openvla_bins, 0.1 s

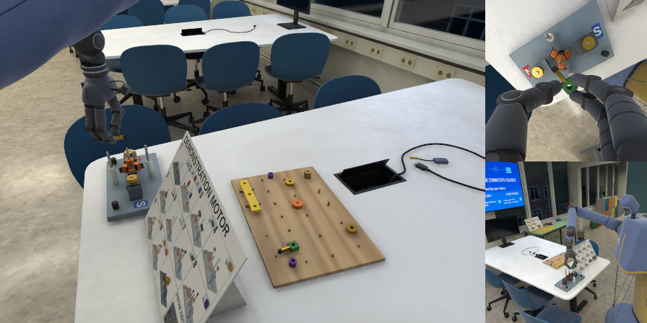R -382 -79 939, -1 84 54, -23 53 -82, 13, tips 0 -19 175, 15 18 177, -15 17 178. Base. Camera 650, -1 -83 -56

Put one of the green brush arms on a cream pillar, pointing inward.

125 132 129 127 125 126 0 128 128 128 128 128 128 128 128 128 128 128 128
